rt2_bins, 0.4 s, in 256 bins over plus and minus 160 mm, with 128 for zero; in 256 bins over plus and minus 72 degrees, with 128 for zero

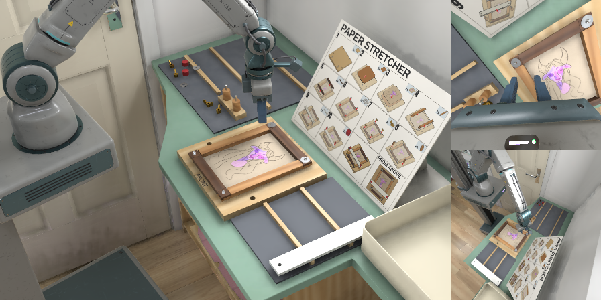R 545 -193 93, 0 0 -100, -55 -83 0, 32. Base. Camera -226 -1227 1065, 41 65 -64, 81 -58 -7

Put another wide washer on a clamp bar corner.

0 123 212 128 128 128 133 181 128 128 128
